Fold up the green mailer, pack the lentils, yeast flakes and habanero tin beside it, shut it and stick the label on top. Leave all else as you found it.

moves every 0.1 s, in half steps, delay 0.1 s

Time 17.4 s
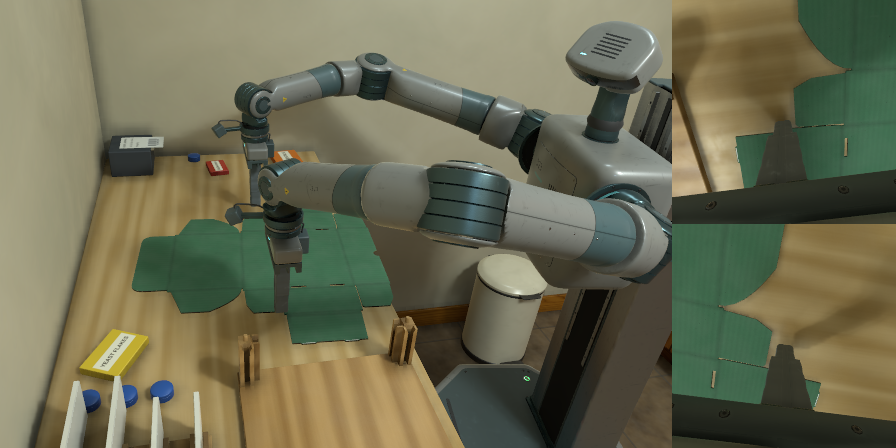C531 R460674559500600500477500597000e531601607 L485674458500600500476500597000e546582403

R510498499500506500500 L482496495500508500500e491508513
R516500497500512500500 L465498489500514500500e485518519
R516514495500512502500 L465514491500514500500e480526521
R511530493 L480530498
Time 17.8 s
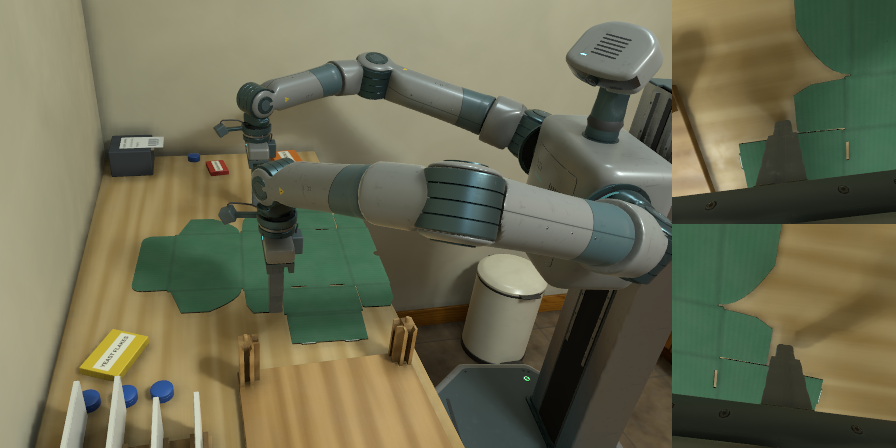C531 R461674559500600500481500598000e531601608 L481674457500600500481500598000e545582404

R505534492500504500500 L494536506
R505528490 L497526508
R503514486 L499514512
R505504484 L501504516
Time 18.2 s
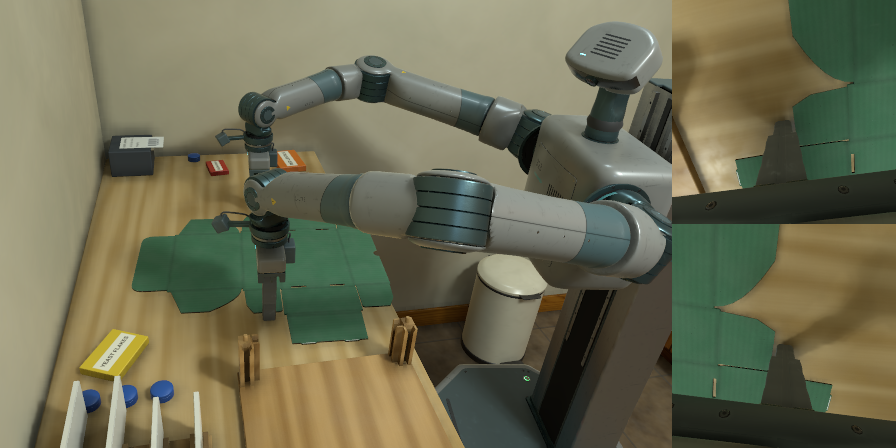C531 R462679557500600500483500599000e531603608 L479679457500600500483500599000e543586406

R505492482 L501492516
R505480486 L499480510
R505466486 L499464510
R506456480e497474482 L501454516
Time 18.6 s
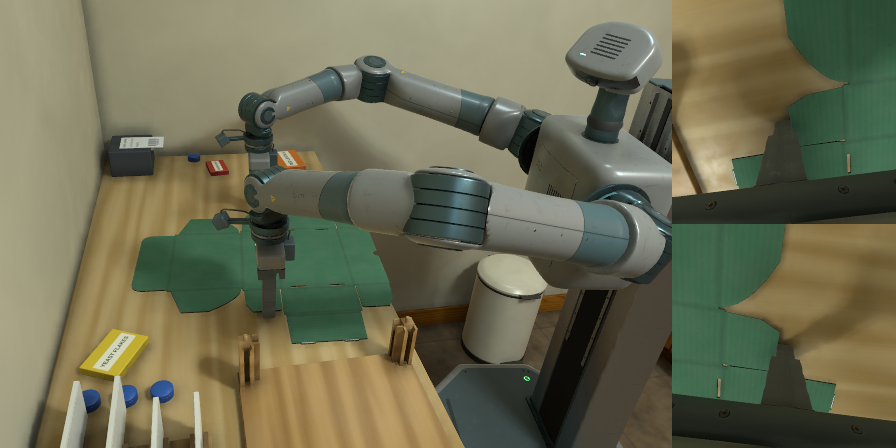C531 R462678556500600501484499599000e530603607 L479678459500600499483501599000e542586407

R508452475e497478482 L500452524
R506460472e496478478 L500460526
R505488484498498500500e495500488 L501486514
R502518500 L502516498
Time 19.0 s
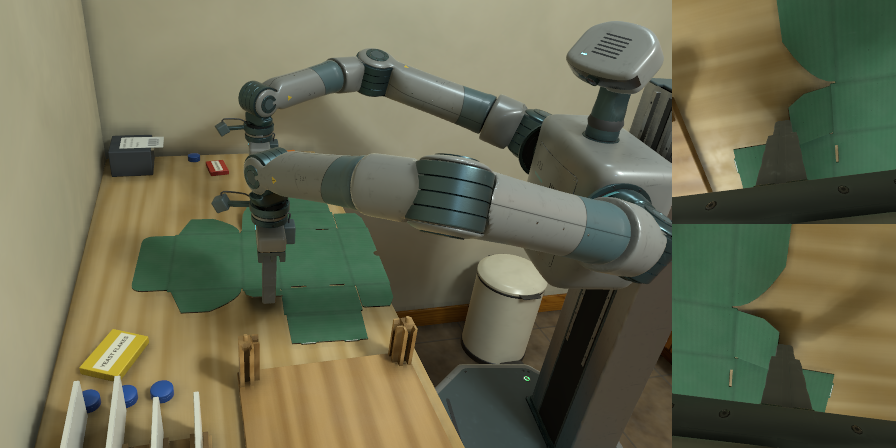C531 R463670554500600501484499599000e531598605 L478670461500600499483501599000e543583409

R499536518 L506536480
R498538526 L506538472e502520478
R499530518 L506530480
R501522508 L505522492
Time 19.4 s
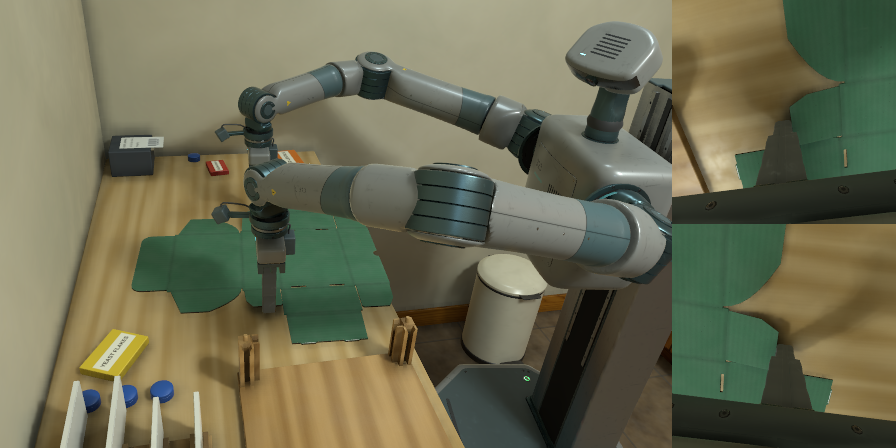C531 R462676557500600501483499599000e531600607 L479676458500600499483501599000e543585407

R505514490 L503514510
R505504482 L499504518
R506482476 L498482522
R506460474 L498462524
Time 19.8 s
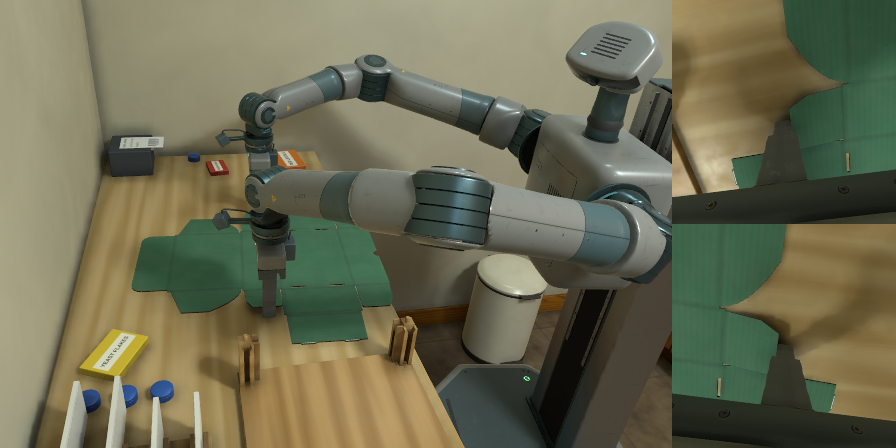C531 R462678556500600500483500599000e531602607 L479678459500600500483500599000e542586407

R509444461 L497444538
R512440447 L494442552504500500500
R515450431490498497500 L491448569510500501500e491486541
R516464419482498497500 L488464579518500503500
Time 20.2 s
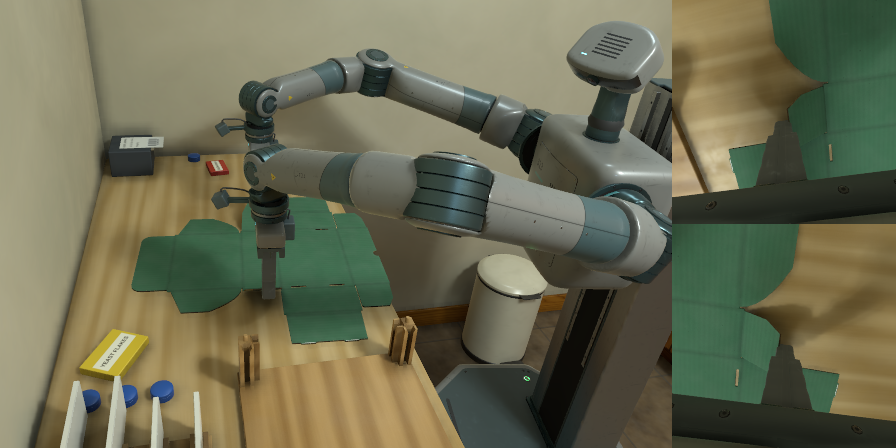C531 R463669551499600501484499599000e530598604 L478669464500600500483500599000e542583410

R516484415472498494500 L488482585526500504500
R514488423468500494500 L488488579532500506500
R516500427466500495500 L490500573536498507500
R515516431466500495500e496538506 L491516566534500507500e491542481
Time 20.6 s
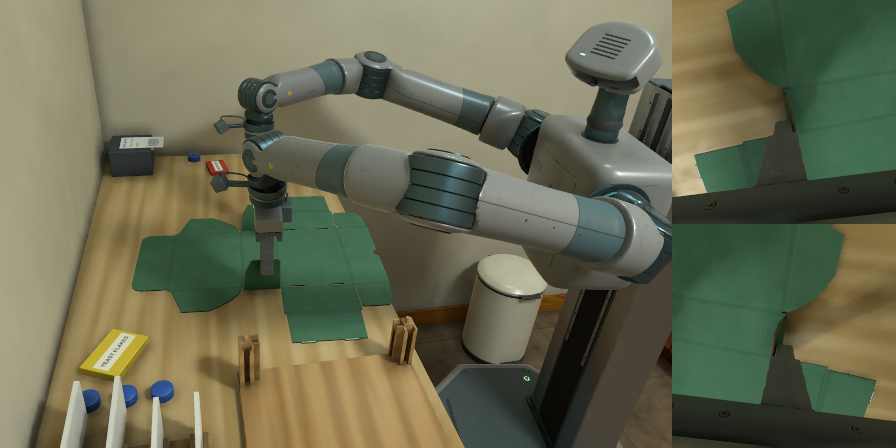C531 R465666537503599486483514598000e529598602 L475666478498599514484486598000e541583414

R515536439472500496500 L494534558528500506500e487546491
R510546449480500496500 L494546552520500504500e484546503
R509546461488500497500 L495546540e483542513
R506540472 L496540528506500500500e485534517
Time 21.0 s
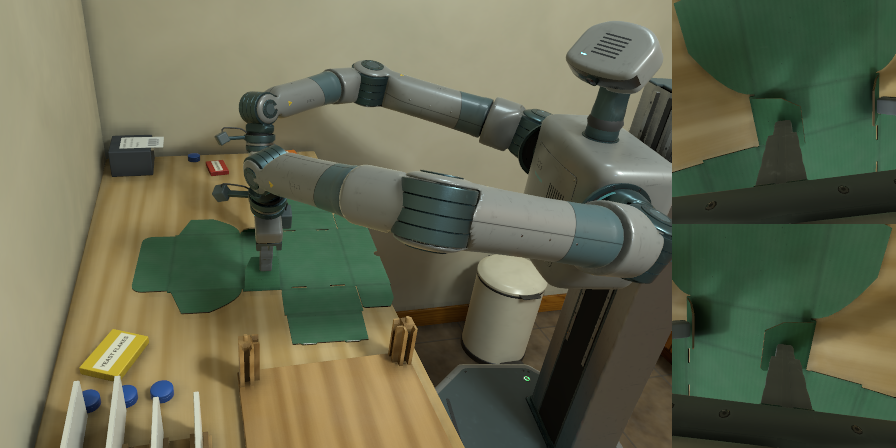C531 R467672527505596471484529594000e529604603 L474672488495596529484471594000e539590411

R505532482 L499532516
hold
R504482494 L504482504
R504448494 L504448504
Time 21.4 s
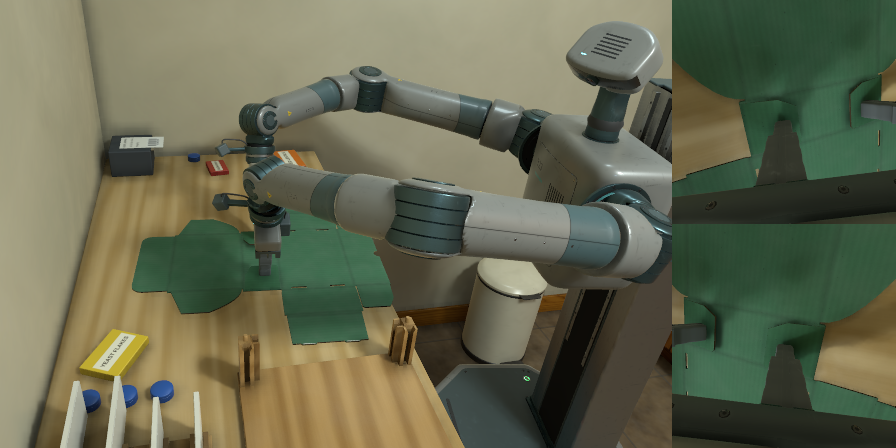C531 R468676524505595470484531594000e528608602 L473676490495595530484469594000e538593413

R502416496 L502414502
R505398508 L507398492e514452503
R517402543506500502500 L529402464494500500500
R530416582514500503500 L555418430486500499500
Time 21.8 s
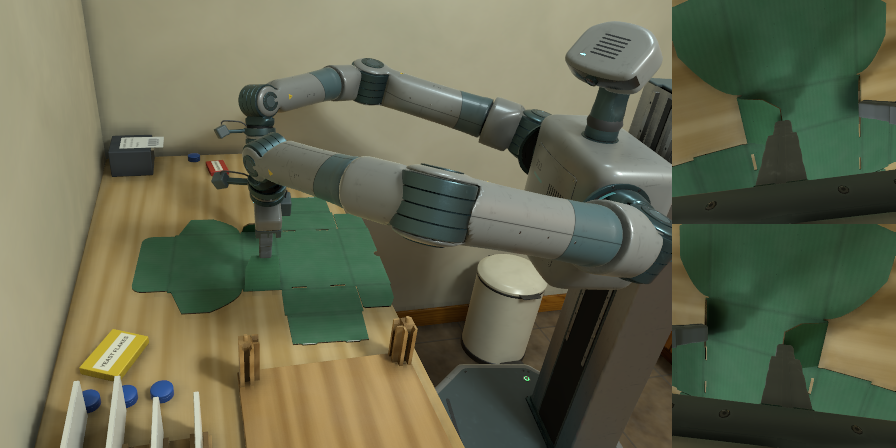C531 R468663524505595470484531594000e528603601 L474663490495595530484469594000e539588413

R537450621520500504500e537454567 L576452397480500496500
R539484641524500504500 L583484378476500496500
R539510653524500504500 L586510366474500494500e554474422
R536520655526500502500 L585520364474500494500e556480422
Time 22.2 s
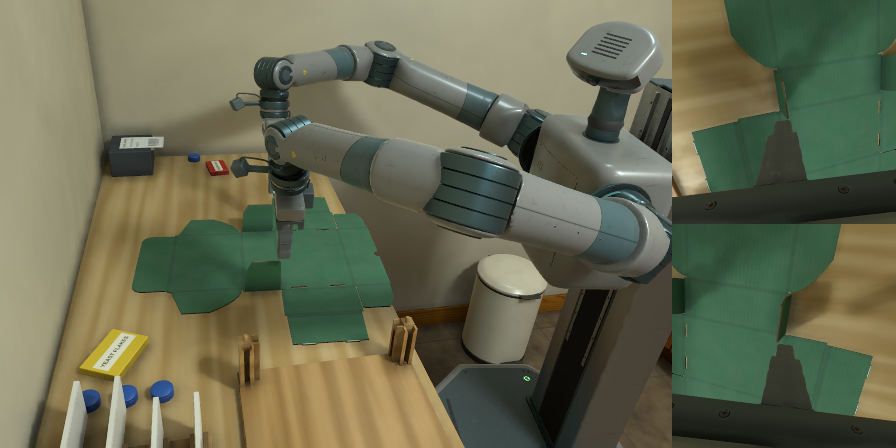C531 R474655544502598481483519597000e535594612 L486655473496598520484480597000e548578403

R536522655524500502500 L587522364476500494500e558484424
R537524649524500502500 L586526368476500494500e558490426
R538540635520500504500 L579542380480500496500e549504434
R535558615516500503500 L572560399484500497500
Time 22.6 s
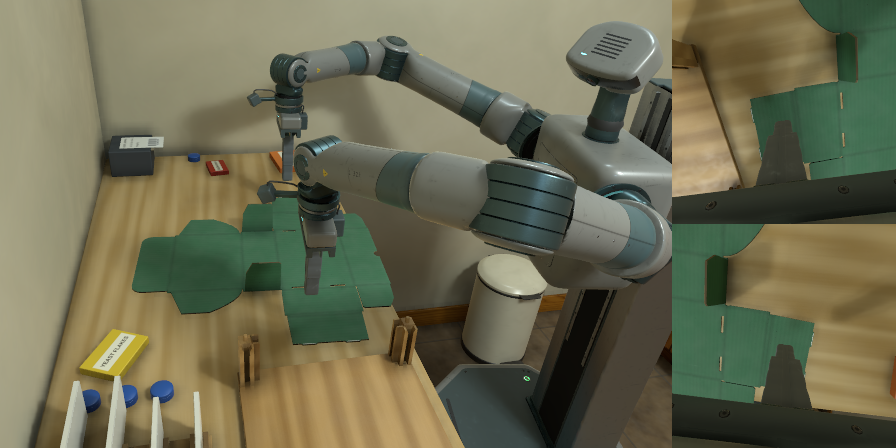C531 R480660571501600494483506598000e544594628 L500660451498600506483494598000e559574389

R530572582510500501500 L556574428490500497500
R522572554 L540574455
R514550525 L522552478e497536482
Le495524492
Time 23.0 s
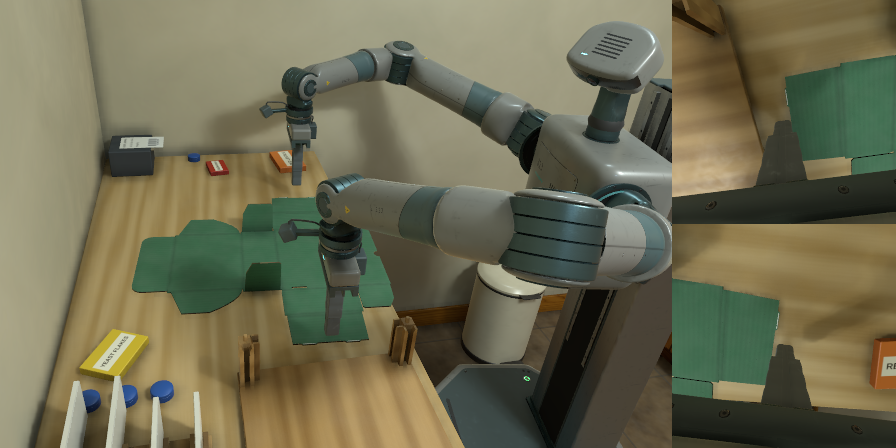C531 R484672585500600500483500599000e551599638 L509672439500600501483499599000e565578379

hold
hold
hold
hold
hold
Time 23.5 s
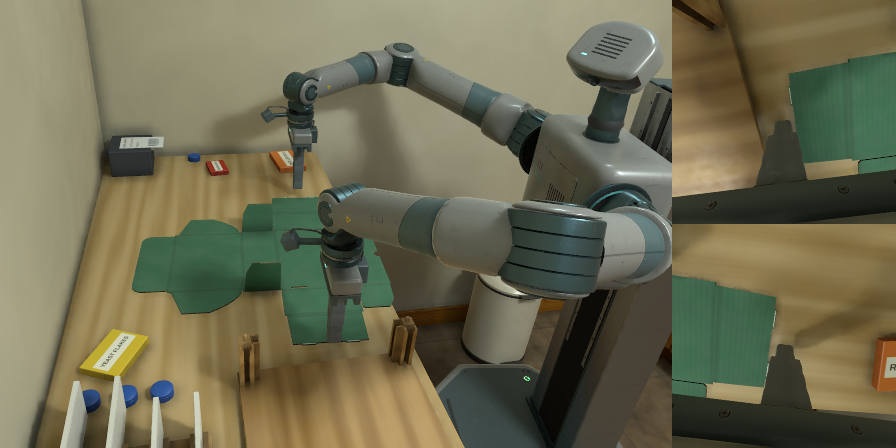C531 R485674586500600500483500599000e551601639 L510673438500600500483500599000e565581377

hold
L502500500
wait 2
R502516496 L502516500
R503532492 L502532500
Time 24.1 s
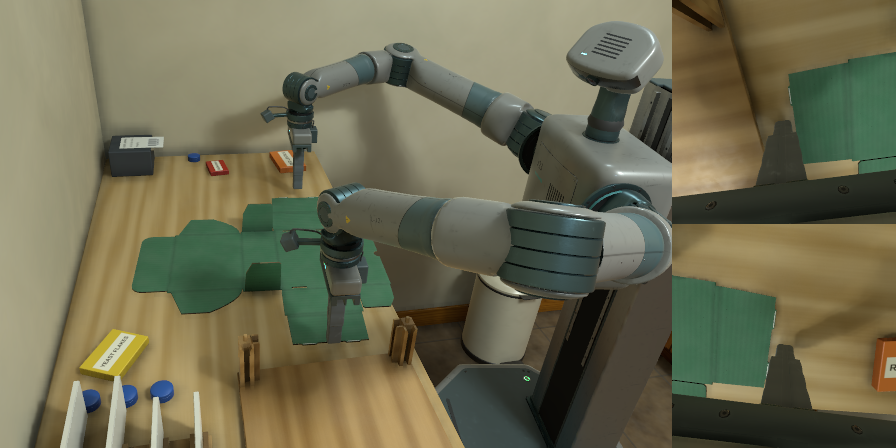C531 R485674586500600500483500599000e551601639 L510674438500600500483500599000e564581377

R503538490 L502536502
R501528490 L500528506
R503514486 L499514510
R505500484 L499500514498500500500
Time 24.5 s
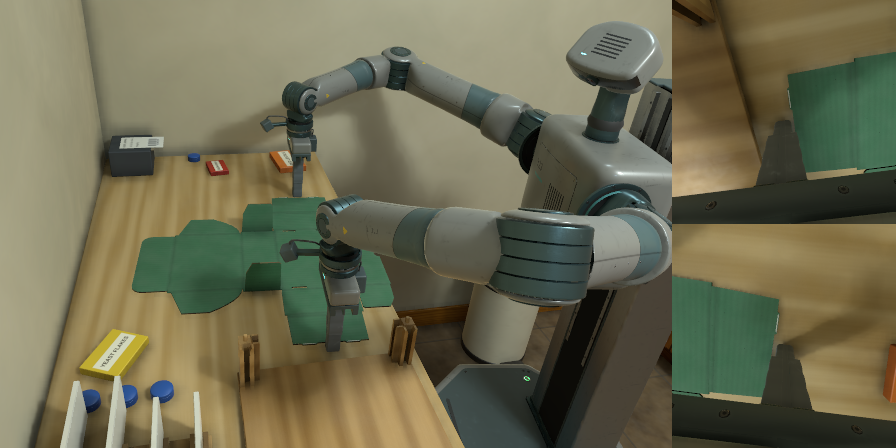C531 R485679584500600500483500599000e550603639 L510679439500600500483500599000e563583378

R505484484500500500500e493490489 L499484514
R503462488e497476490 L499462510
R505434482 L499434514
R508418471 L500418526
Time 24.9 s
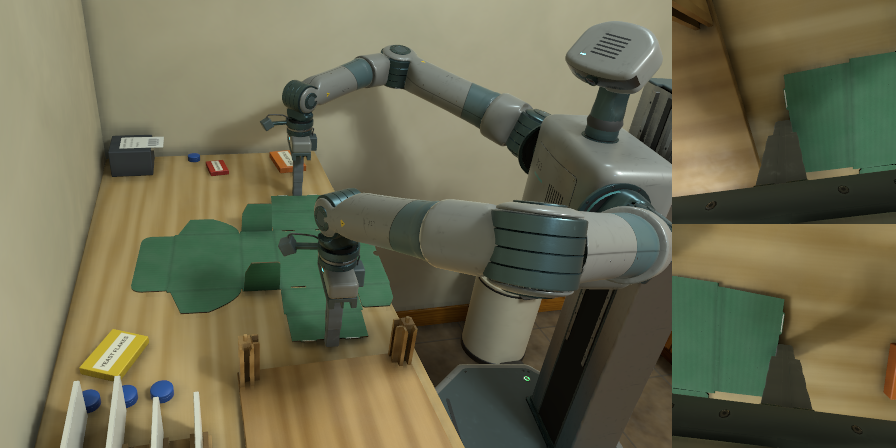C531 R485676583500600501483499599000e550602638 L509676440500600499483501599000e562582380

R511420459 L497422538e496462528
R510434453 L495434546e489466533
R509452457 L493452544e488474531
R507470464 L495470534e488486523
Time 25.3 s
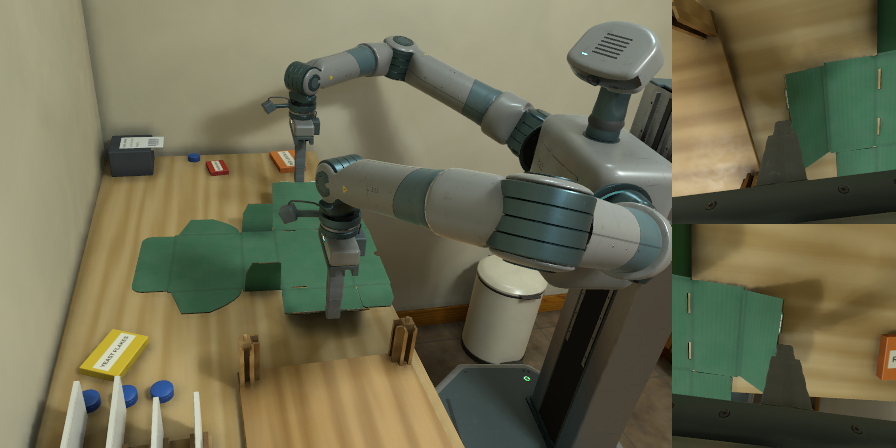C531 R486664577500600501483499599000e549595635 L508664446500600499483501599000e562576383

R502502494 L502502504e496504502
R496532524 L506532474e506522478
R495556540 L509556459502500500500e506536468
R495566542 L509566459e504540470
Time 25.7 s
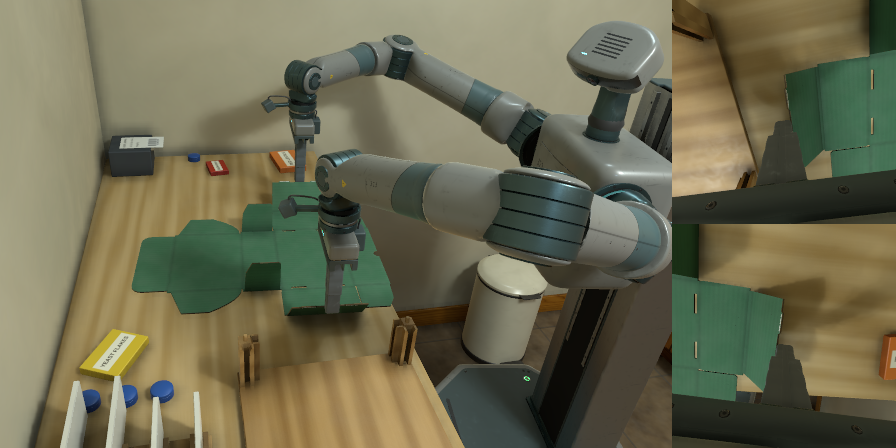C531 R486665577500600501483499599000e549594634 L508665446500600499483501599000e562575384

R495562536 L507564462
R495554534 L507554466
R498542522 L506542478
R501530508 L505530492
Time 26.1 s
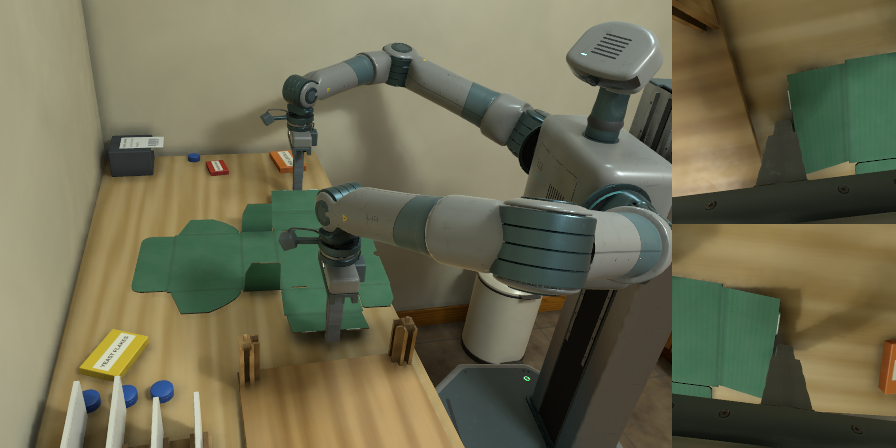C531 R485675584500600500483500599000e550600638 L509675439500600500483500599000e563581379

R505518490 L503518508
R506504480 L498504520
R506478478 L498478522
R506450478 L498452522
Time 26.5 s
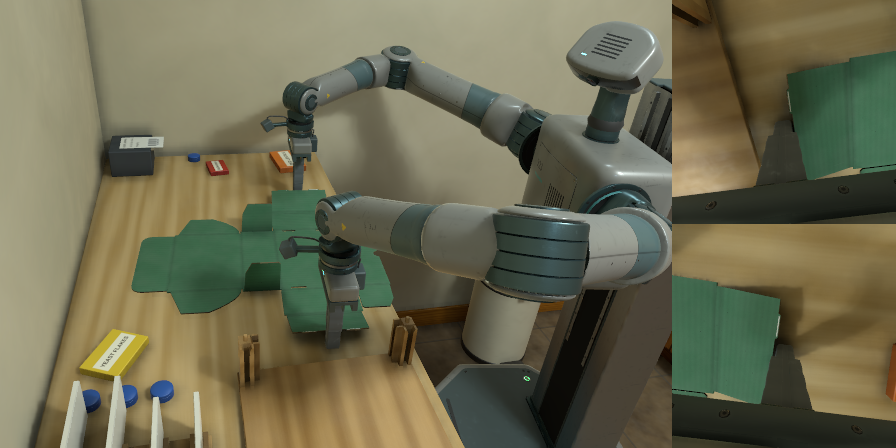C531 R485678582500600500483500599000e550602638 L509678441500600500483500599000e562583379

R508418471e494460479 L495420534e498460526
R509398455e488448471 L492400552e493448542
R513390435e483442459 L488388573e483440561
R516390419e476442448 L487390593e474442576
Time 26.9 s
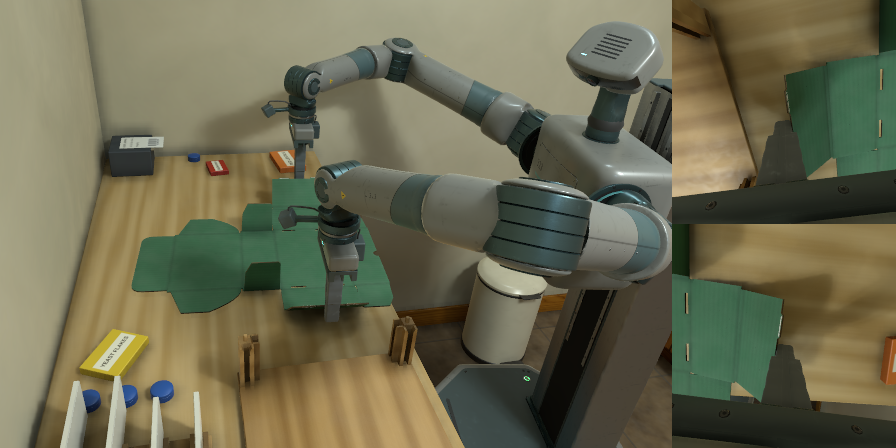C531 R486665577500600500483500599000e549597635 L508665447500600500483500599000e562577383

R520400399e471444436 L483400613e465446594
R520418399e471452434 L483420613e463458595
R509464463e488482473 L495464546e485484541
R495514546e510516523 L509514463e510514471
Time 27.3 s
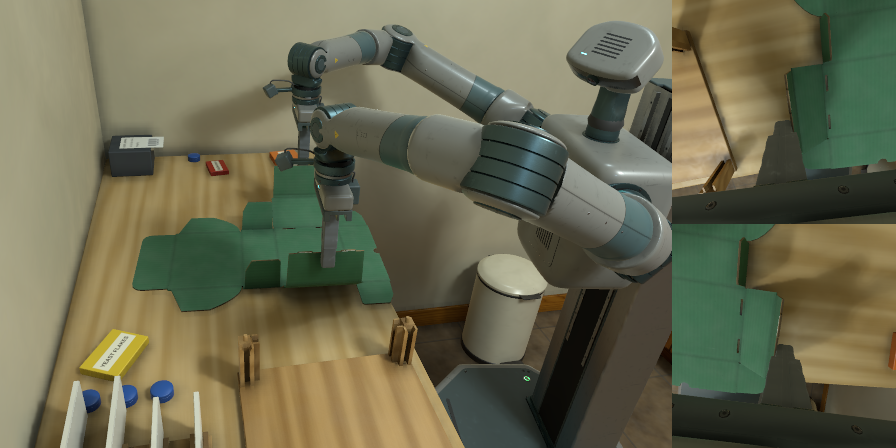C531 R489649561499600501483499599000e545586626 L505649465500600499483501599000e557567397

R484564605e526548560 L520564399e528544416
R481590621e531562567 L523590381e533558402
R486590607e526558556 L522590393e530558418
R497572588 L526572416
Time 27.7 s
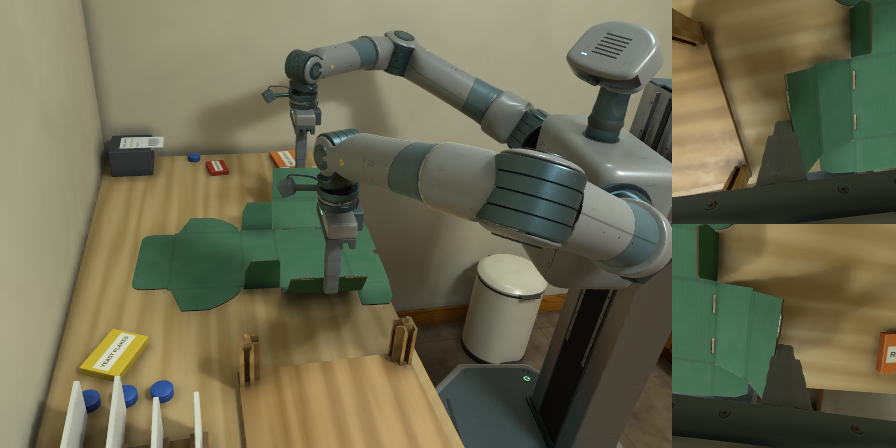C531 R486659576500600500483500599000e548591633 L508659450500600500483500599000e560571389

R533544569 L554546446
R574528556 L588528475
R611518541 L614516501e539496463
R627514524 L623510523e530488478
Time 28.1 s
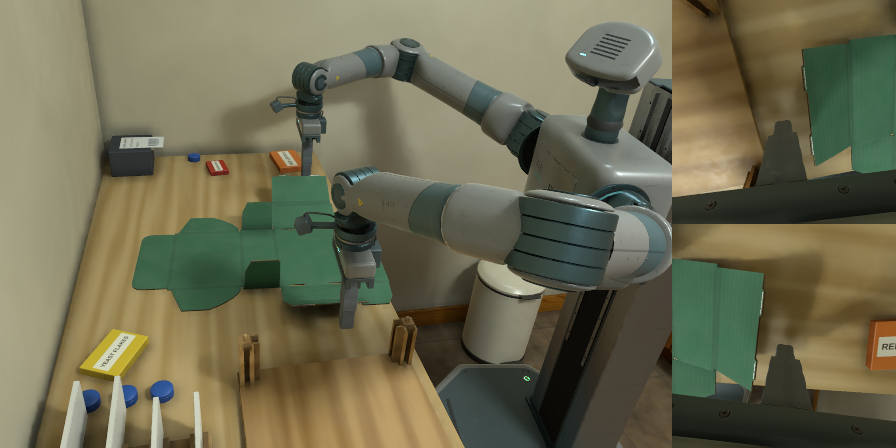C531 R492668588500600500483500599000e556598643 L517668441500600500483500599000e567577377

R615516491 L603512548e504482506
R591518459 L573516568e473484534
R560518424 L534520587e445484564
R535516402 L507520597e432490581
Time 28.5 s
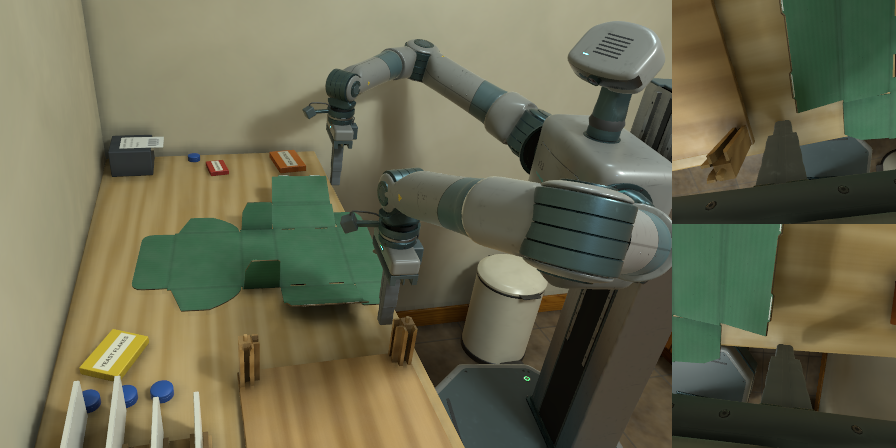C531 R511671587499600500483499599000e566600652 L534670450499600499483500599000e569575376

R522514401 L493518594e434494583
R514510417 L490514577e447498570
R510506447 L492506550
hold
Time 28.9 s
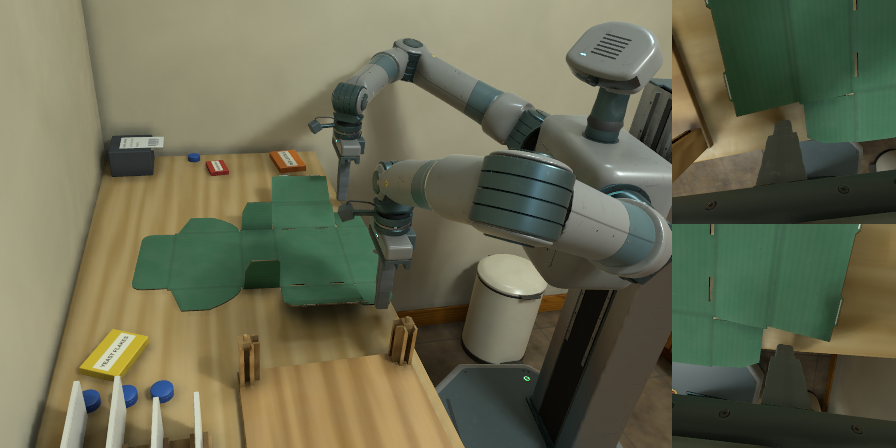C531 R514674571500600501483499599000e558598645 L533674465500600499483501599000e558573390

hold
R502498496 L502498500
hold
R502500498 L502502500
R500514496 L500516500
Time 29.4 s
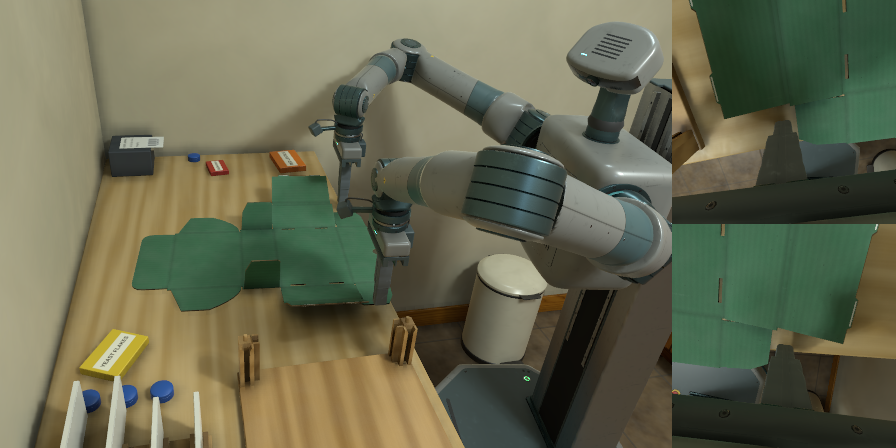C531 R515674569500600500483500599000e556598643 L532674467500600500483500599000e557572393

R501528492 L498530502
R501532490 L498534506
R503526488e489506491 L497528508
R505514486 L499514512
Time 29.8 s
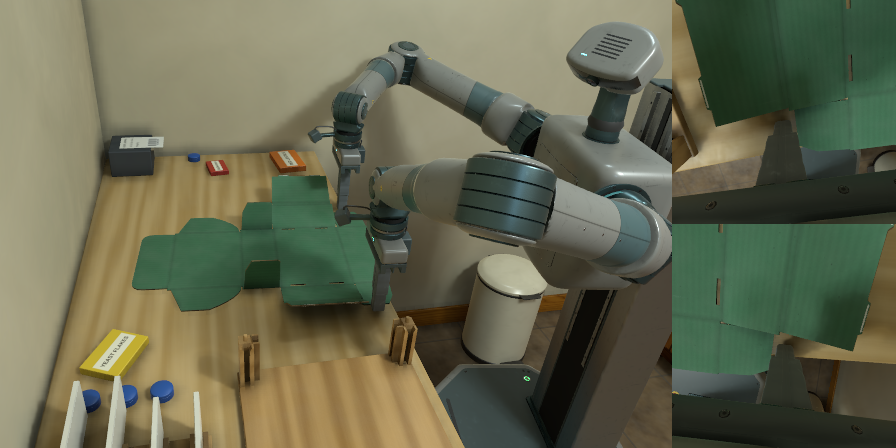C531 R515678568500600500483500599000e555600642 L532678467500600500483500599000e555575394

R505502484 L501502514
R505492484498500500500 L501492516
R503480488 L499480512502500500500
R503466486 L499466512
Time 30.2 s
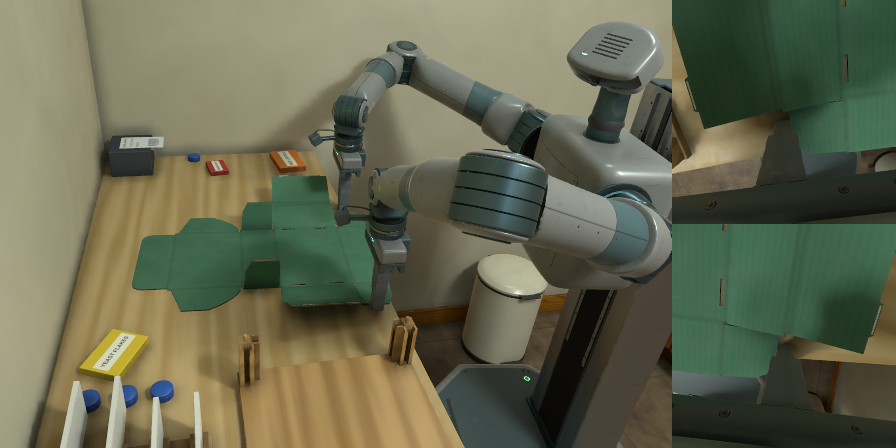C531 R515679566500600501483499599000e553600641 L532679469501600499483501599000e553575396

R505456482 L499456516
R506454474 L498454522
R506460474 L498460524
R503488484 L499486514e500494506
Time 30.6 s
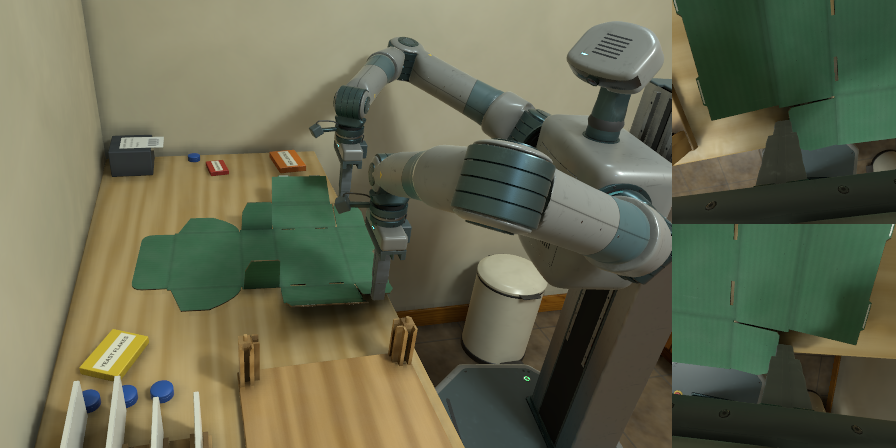C531 R515672565500600501484499599000e553597640 L531672471500600498483502599000e554572396

R502516502 L502516498e498510494
R499536518 L504536480e500524480
R496536526 L506538472e504526470
R499530518 L504530480
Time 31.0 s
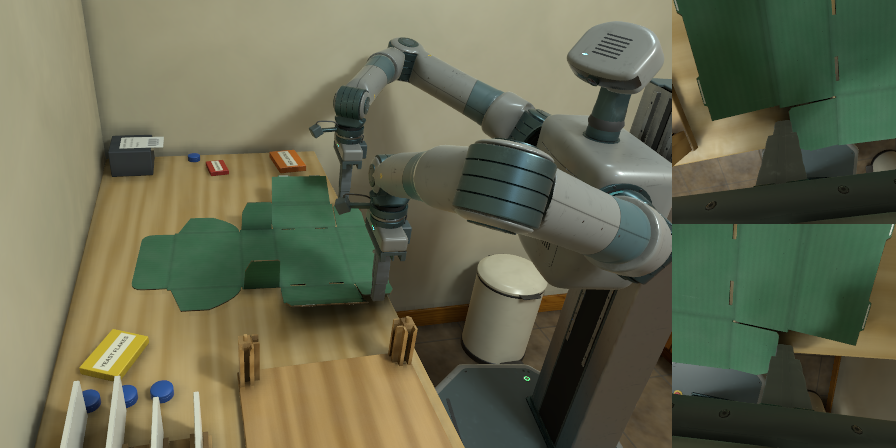C531 R515674566500600501483499599000e553597640 L531674469500600499483501599000e554572396

R502522506 L505524492
R505516490 L501514510
R505504482 L499504518
R506482476 L496482522
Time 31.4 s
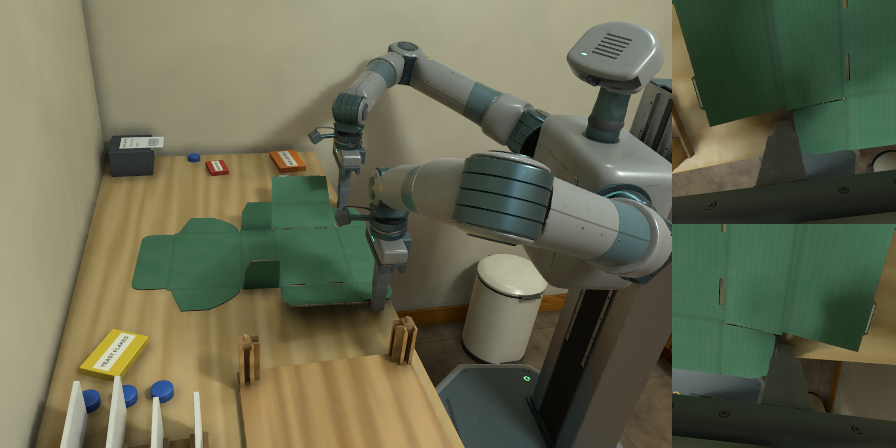C531 R515678567500600500483500599000e554600642 L532678469500600500483500599000e554575394

R506460474e488474479 L498460524
R509444461e484464473 L495444536
R510442449e480462466 L494442550504500502500
R513450433490500499500e478476466 L491450566510500503500
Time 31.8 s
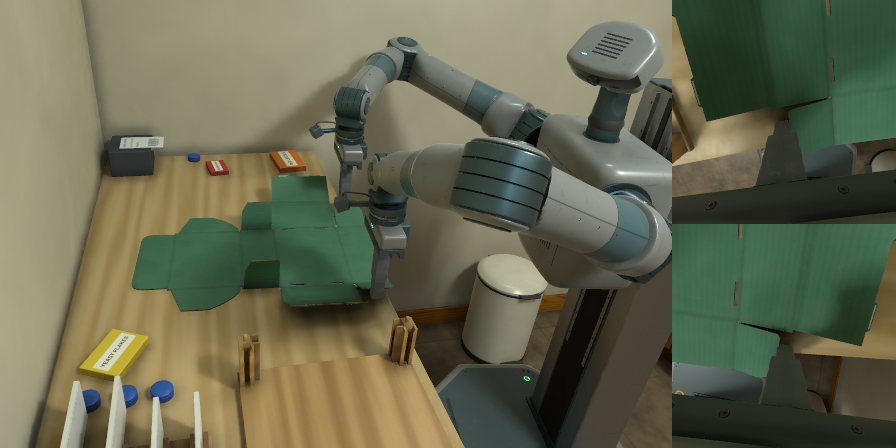C531 R516672563500600501484499599000e553597639 L531672472501600499483501599000e554572397

R516464421482500497500e480490472 L488464577518500503500
R516482415472500494500e485506485 L488480585528500504500
R514488419468500494500 L486488579532500506500
R514500425464500495500 L490500573536500507500
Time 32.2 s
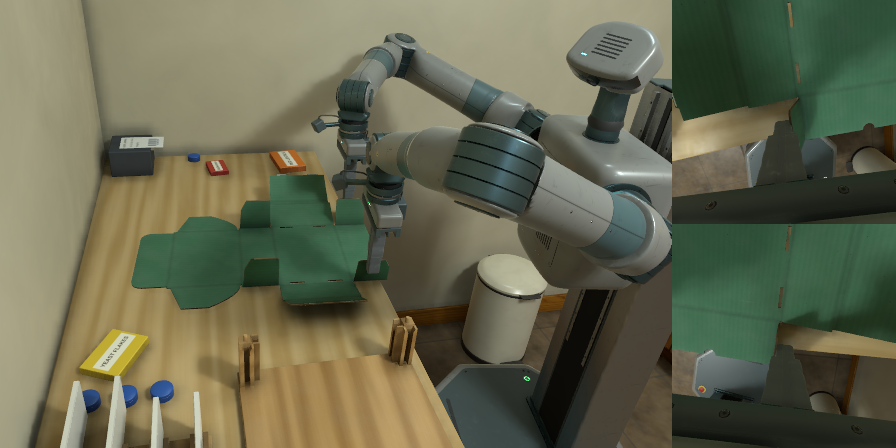C531 R518666550502600491484509598000e550593635 L529666485499600509483491598000e552570402

R515516431464500495500 L493518566534500507500
R513534441472500496500 L494536558528500504500
R510546449480500496500 L492546550520500504500e475542506
R507546458 L495548538512500503500e475534518
